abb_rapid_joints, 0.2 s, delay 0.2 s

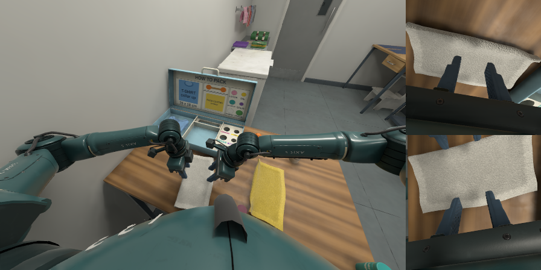R joints 81 29 -106 109 -101 47 -8, 378 17 77, 0 46 -89, 100 -1 0, 39. L joints 59 42 -77 116 -111 85 160, 378 118 76, 0 -13 -99, 100 -1 0, 39. Torso joints 425. Base. Head 8 45. Camera 110 11 555, 70 10 -71, 14 -99 0
T_ROB_R: MoveAbsJ [80.6,29.0,-105.6,109.3,-101.1,46.6,-8.0], vmax, fine, tool0;
T_ROB_R: g_MoveTo 39.0;
T_ROB_L: MoveAbsJ [59.1,42.2,-76.8,115.8,-111.3,84.9,159.8], vmax, fine, tool0;
T_ROB_L: g_MoveTo 38.9;
Set_torso [425.0];
Set_base [0.0,0.0,0.0];
Set_head [8.0,45.0];

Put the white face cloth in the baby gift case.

T_ROB_R: MoveAbsJ [80.6,28.4,-105.9,109.0,-101.6,47.0,-7.4], vmax, fine, tool0;
T_ROB_L: MoveAbsJ [58.7,42.2,-77.0,115.6,-111.8,84.5,159.6], vmax, fine, tool0;
Set_base [0.1,-0.1,0.0];
Set_head [8.2,45.0];
